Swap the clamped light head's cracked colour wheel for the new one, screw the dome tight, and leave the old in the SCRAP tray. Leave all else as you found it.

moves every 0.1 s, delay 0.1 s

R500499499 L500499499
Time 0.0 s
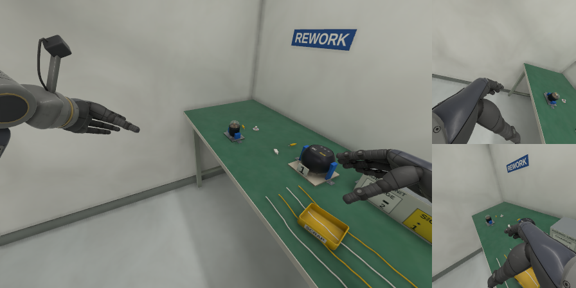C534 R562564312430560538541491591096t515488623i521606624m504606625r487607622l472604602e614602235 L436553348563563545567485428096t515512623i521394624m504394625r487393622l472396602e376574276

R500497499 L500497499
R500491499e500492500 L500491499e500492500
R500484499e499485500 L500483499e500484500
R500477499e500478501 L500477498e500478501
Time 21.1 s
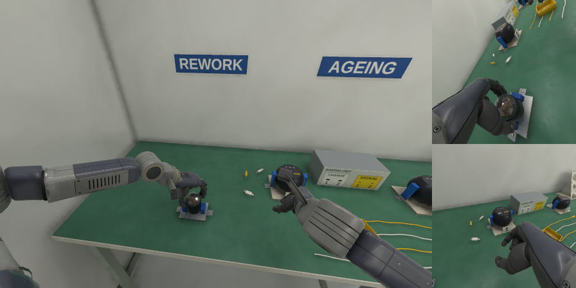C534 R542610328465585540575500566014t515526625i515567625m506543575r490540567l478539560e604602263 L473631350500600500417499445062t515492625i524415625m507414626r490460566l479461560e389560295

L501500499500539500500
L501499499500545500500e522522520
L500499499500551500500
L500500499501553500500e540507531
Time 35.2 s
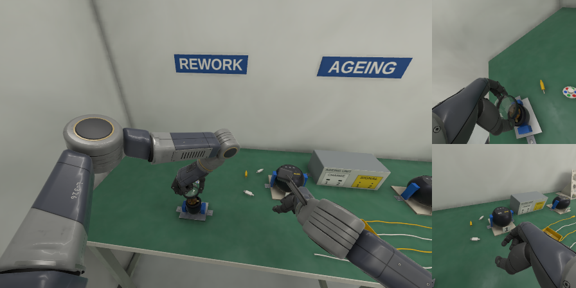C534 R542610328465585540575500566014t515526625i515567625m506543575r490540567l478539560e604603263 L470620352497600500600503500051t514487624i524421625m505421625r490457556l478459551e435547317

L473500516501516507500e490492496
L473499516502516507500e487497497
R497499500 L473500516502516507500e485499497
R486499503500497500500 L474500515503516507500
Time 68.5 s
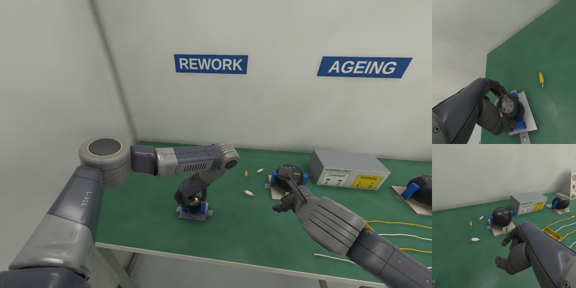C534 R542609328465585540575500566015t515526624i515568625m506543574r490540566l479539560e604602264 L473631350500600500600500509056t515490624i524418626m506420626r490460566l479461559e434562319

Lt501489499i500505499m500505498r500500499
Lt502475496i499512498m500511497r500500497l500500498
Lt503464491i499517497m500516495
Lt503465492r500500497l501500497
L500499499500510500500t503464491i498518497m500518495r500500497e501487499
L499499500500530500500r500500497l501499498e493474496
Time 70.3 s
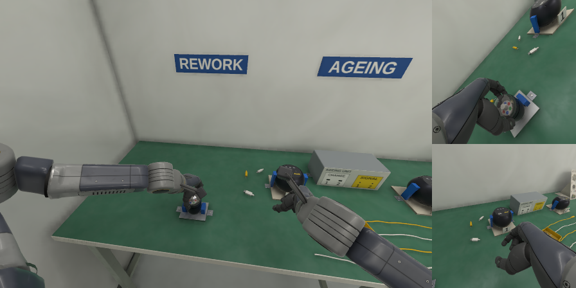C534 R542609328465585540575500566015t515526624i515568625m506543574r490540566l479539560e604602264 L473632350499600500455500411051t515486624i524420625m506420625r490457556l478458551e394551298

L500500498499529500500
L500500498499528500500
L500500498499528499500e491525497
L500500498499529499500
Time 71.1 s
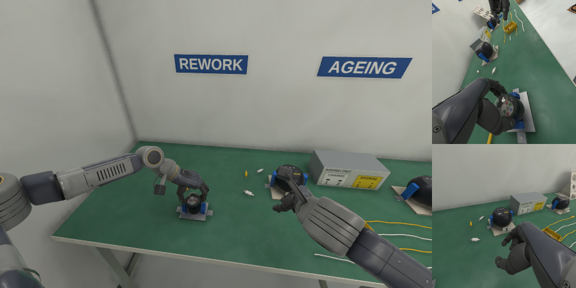C534 R542609328465585540575500566015t515526624i515568625m506543574r490540566l479539560e604602264 L473632350499600501401500486051t515486624i524419625m506420625r490457556l478458551e390568296

L499500498498551500500
L499500497499552500500t501466491i498519497e543504531
L499500497499552500500
L499500498499553501500e553496527
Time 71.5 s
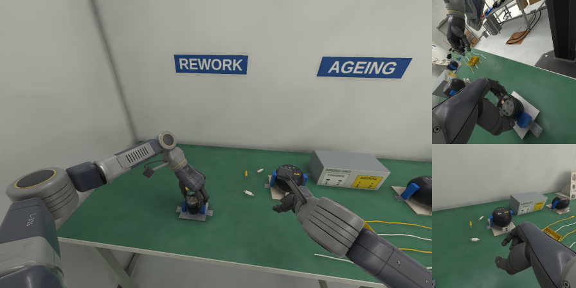C534 R542609328465585540575500566015t515526624i515568625m506543574r490540566l479539560e604602264 L473632350500600501419500558051t514486624i524420625m506420625r490457556l478458551e404574307

L500500498499541501500
L500499498499519501500
L499499498500505500500t505465491m500519495
hold
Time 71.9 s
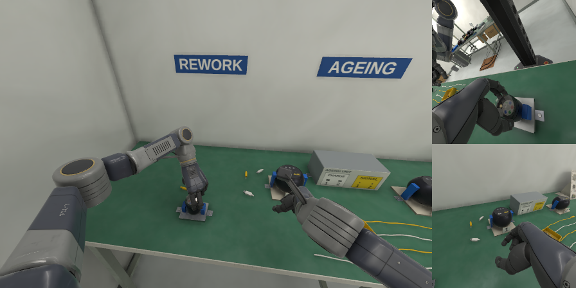C534 R542610328465585540575500566015t515526624i515568625m506543574r490540566l479539560e603602263 L473632350500600500454500589051t513486624i524420625m506420625r490457556l478458551e419573315

hold
Lt503482497i499509499m500510498
Lt499500500i500501500m500501500
Lt500501500i500499500m500499500
Lt500502500i500497500m500497500
Lt500502500i500496500m500496500
Lt501506500i500494500m500494500r500501502l500501501
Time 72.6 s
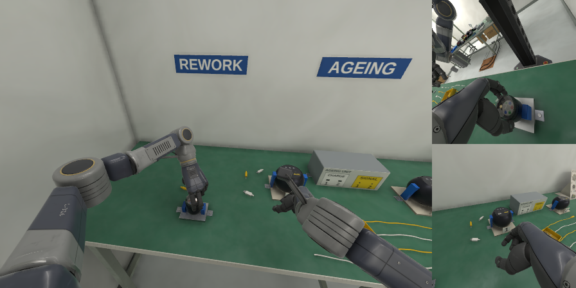C534 R542610328465585540575500566015t515526624i515568625m506543574r490540566l479539560e604602263 L473632350500600500454500589056t512489624i524418625m506418625r490457556l478458551e419573315

Lt502504500i500497500m501496500r500504503l501503503
Lt502501500i499500500m501500500r500501505l501502505
Lr500501504
Lt501498500r500499505l500500502e502507500
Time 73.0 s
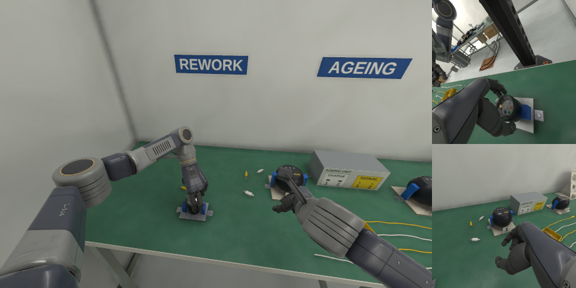C534 R542610328465585540575500566015t515526624i515568625m506543574r490540566l479539560e604602263 L473632350500600500454500589065t514494624i524414625m506413625r490460559l479461554e419573315

L500500499r500501505l500499503
L500500499500495500500e498512498
L500500499500476500500r500500502l500500502e480515490
L499500499500457500500r500500501l500500501
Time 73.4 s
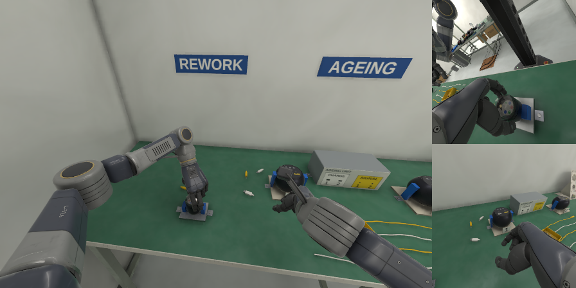C534 R542609328465585540575500566015t515526624i515568625m506543574r490540566l479539560e604602264 L473632350500600500451500587062t515492624i524415625m507415626r490460565l478460558e419576315

L498499499500449500500e454509474
L499499498500447500500l501500501
L500499498500447500500e460505469
L501499499501449499500e466498471
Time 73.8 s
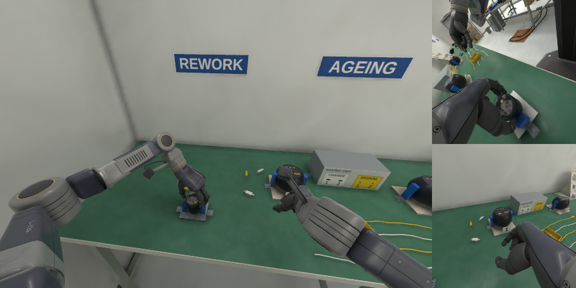C534 R542609328465585540575500566015t515526624i515568625m506543574r490540566l479539560e604602264 L473632350499600500406499535062t515492624i524415625m507415626r490460566l478460559e401581304

L501499499501453499500l500501501
L500499499500456499500e480483483
L500499499500459499500
L500499499500463500500e494483496
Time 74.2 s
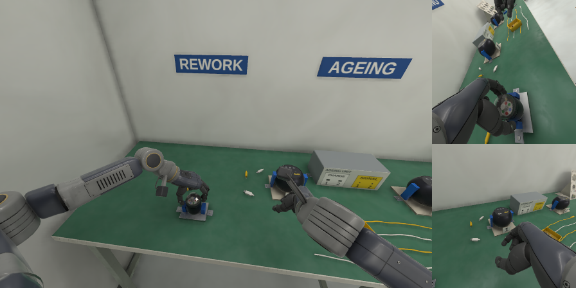C534 R542609328465585540575500566015t515526624i515568625m506543574r490540566l479539560e604602264 L473632350500600500407500464062t515492624i524415625m507415626r490460566l479461560e388577294

L501499499500465500500
L501500499500464500500
L500500499500463500500
L500499500500462500500
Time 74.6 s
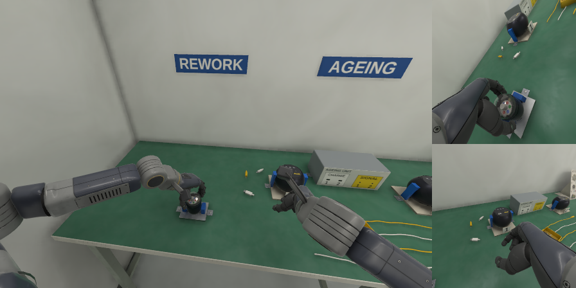C534 R542609328465585540575500566015t515526624i515568625m506543574r490540566l479539560e604602264 L473632350499600500439499421062t515492624i524415625m507415626r490460566l479461560e387571294

L501499500500457500500
L501499500500451500500e534511529
L500499500500448500500
L500499500500447500500e546510530
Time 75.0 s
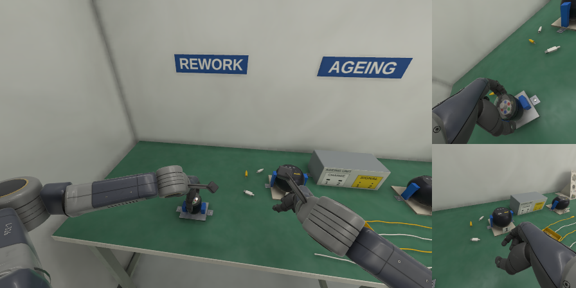C534 R542609328465585540575500566015t515526624i515568625m506543574r490540566l479539560e604602264 L473632350500600499499499400062t515492624i524415625m507415626r490460566l479461560e397575302

L500500499500447501500
L500500498500447501500e550495525
L500501497499447501500e546475522
L500499499499447501500e543468517
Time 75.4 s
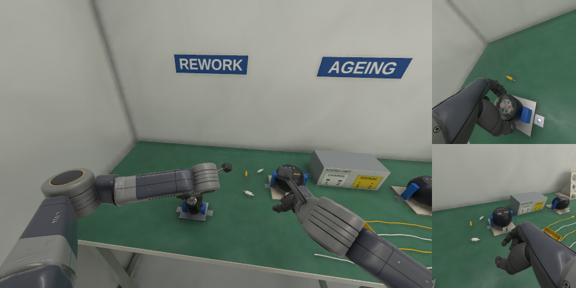C534 R542609328465585540575500566015t515526624i515568625m506543574r490540566l479539560e604602264 L473632350501600500570500429062t515492624i524415625m507415626r490460566l479461560e416577313

Re500499500 L500499499499447501500e541468512
L500499499500449500500e535472507
L500498499501465500500e522483503
L500498499500486500500
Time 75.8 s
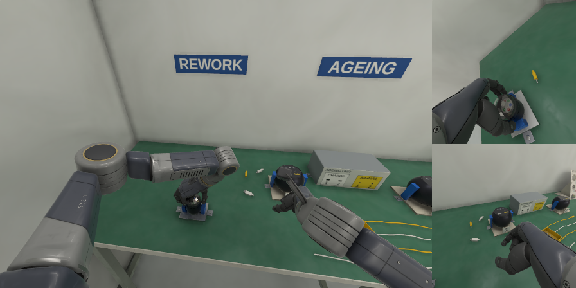C534 R542609328465585540575500566015t515526624i515568625m506543574r490540566l479539560e604602264 L473632350500600500600500500062t515492624i524415625m507415626r490460566l479461560e433564319

hold
hold
L499500499t500497500i500503500m500503500
Lt500494500i500505500m500505500
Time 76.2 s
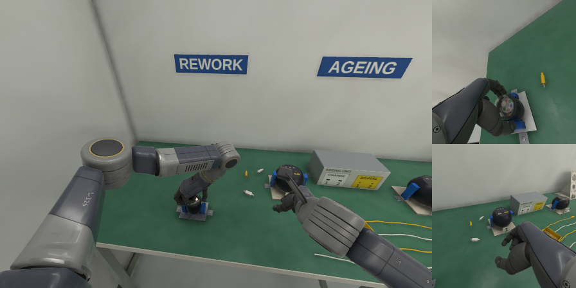C534 R542609328465585540575500566015t515526624i515568625m506543574r490540566l479539560e604602264 L473632350500600500599500512062t515492624i524415625m507415626r490460566l479461560e435562319

Li500505500m500505500
Lt500500501i500505500m500505500
Lt500496500i500502500m500502499
Lt501482498i499507499m500507498r500500498l500499498
Lt502468494i499513499m499513497r500500497l501500497
